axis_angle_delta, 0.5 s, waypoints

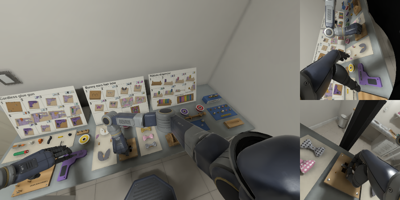R 342 58 25, -1 -16 -99, -100 -1 2, 0, tips 18 38 106, 19 51 108, 6 45 63, -10 43 56, -22 42 51. L 310 354 179, 27 17 -95, -43 90 4, 96, tips 15 12 123, 21 -106 124, 4 -106 125, -13 -107 122, -28 -104 102. Base. Camera 110 -19 688, 66 -18 -73, -26 -96 0

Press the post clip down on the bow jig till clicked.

right position: 0.0 0.3 0.0; rotation: -0.55 0.77 0.32 0.1; thumb: 0.1 0.7 -0.5; index: 0.2 -0.9 -0.6; middle: 0.0 0.0 0.0; ring: 0.0 0.0 -0.1; little: 0.1 0.0 0.0
left position: 0.0 0.0 -0.1; thumb: 0.0 0.0 0.0
base: 0.0 0.0 0.0
